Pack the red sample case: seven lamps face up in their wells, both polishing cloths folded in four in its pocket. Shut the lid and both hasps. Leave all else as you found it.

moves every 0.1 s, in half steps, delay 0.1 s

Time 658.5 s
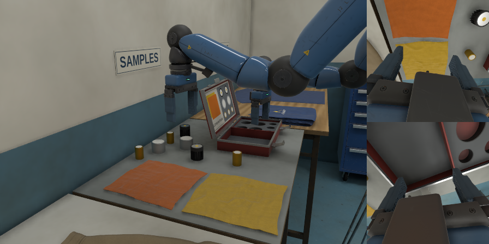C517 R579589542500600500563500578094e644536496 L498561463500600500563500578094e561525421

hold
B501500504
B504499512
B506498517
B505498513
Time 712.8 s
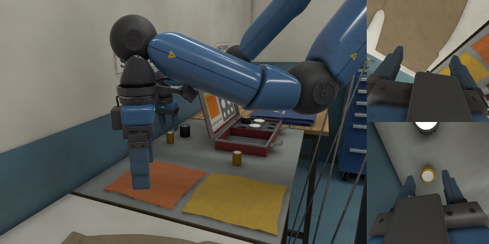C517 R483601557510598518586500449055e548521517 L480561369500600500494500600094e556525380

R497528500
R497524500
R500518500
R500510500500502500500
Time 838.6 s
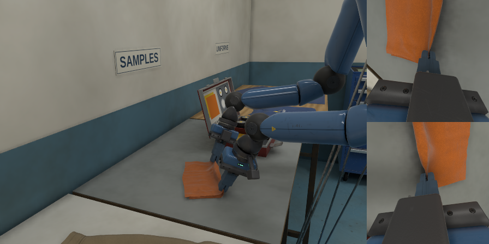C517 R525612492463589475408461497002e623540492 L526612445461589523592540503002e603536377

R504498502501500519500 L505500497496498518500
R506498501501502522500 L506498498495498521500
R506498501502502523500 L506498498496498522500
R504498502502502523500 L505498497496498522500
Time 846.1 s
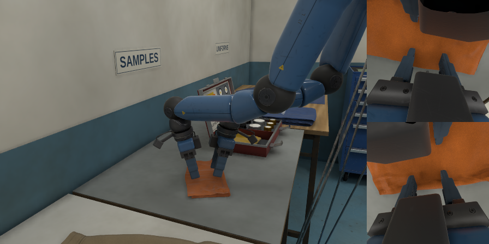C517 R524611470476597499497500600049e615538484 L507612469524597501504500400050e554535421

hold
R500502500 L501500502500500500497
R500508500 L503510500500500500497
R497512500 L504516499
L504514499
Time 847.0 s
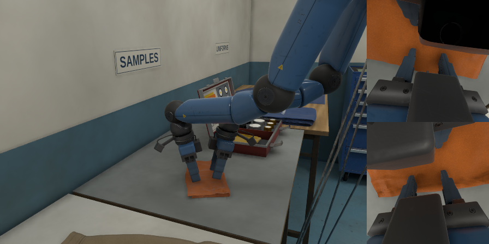C517 R524613470476597499497500600049e614537484 L508615469524597501504500400047e553535421

R500506500500500500493 L503506498500500500495
R498504501
L503506498499500498495
hold
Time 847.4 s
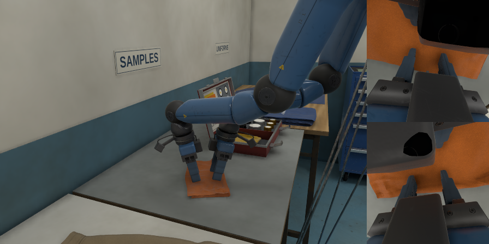C517 R524614470476597499497500600043e614537484 L508615469524597501504500400042e554535421

R500502500500500500494 L502506499499500498494
R500504500
R497504500
R497504500
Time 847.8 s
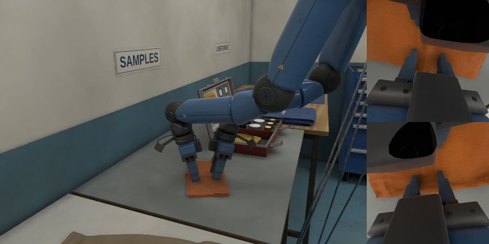C517 R524615470476597499497500600036e614537484 L508615469524597501504500400036e553535421

R497506500500500500494 L503508498500500500494
hold
hold
L503506498
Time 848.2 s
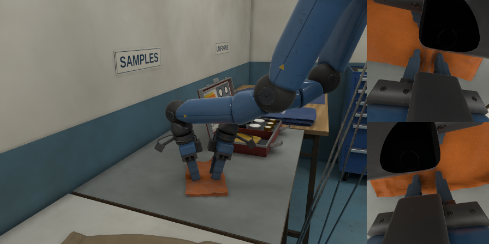C517 R523615470476597499497500600030e613537483 L508615469523597501504500400030e554535421

R501506502500500500494 L503506498499500498495
hold
R501506502500500500495 L502506499499500498494
hold
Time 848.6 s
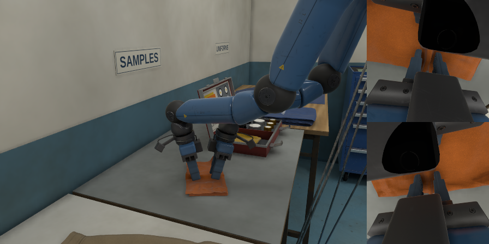C517 R523615470475597499496500600020e613537484 L508615469524597501504500400020e554535421

R501506502500500500494 L502506499499500498494
hold
R500506500500500497493 L502508499500500500493
R500506500500500497493 L500508497502500499493
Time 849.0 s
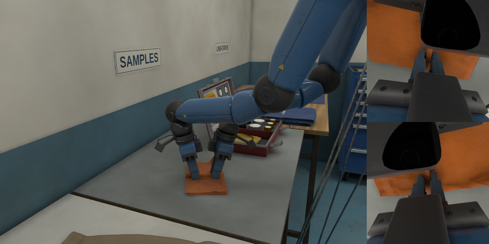C517 R523615470475597499496500600008e613537484 L508615469524597500504500400009e554535421

R501506502500500500500 L502506496
R501506502500500500495 L503508498499500498500
L502508499
hold
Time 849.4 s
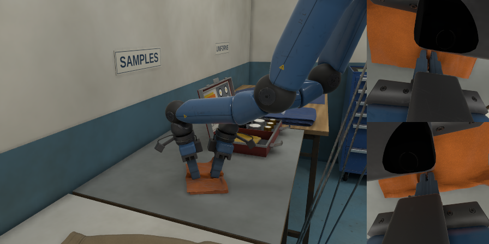C517 R523615470476597499497500600003e613537484 L508615469524597501504500400008e554535421

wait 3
L503510498
R501508502
hold
L502508499
R501506502
hold
L503510498
hold
L503508498
R501508502
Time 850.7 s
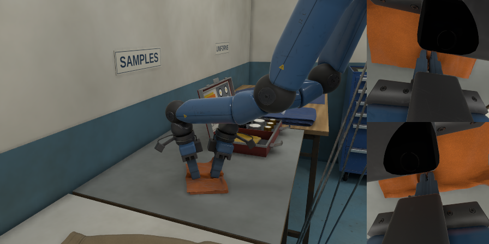C517 R523615470476597499497500600003e613537484 L508615469524597501504500400008e554535421

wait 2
R503506500
hold
L502510499
R501508502
hold
L500508497
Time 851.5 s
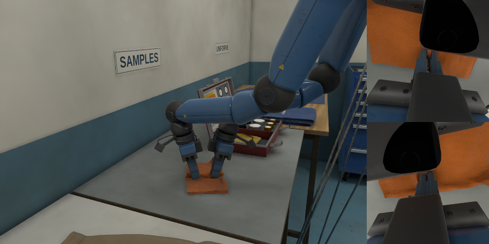C517 R523615470475597499497500600003e613537484 L508615469524597501504500400008e554535421

R501506502
hold
L503510498
R503508500
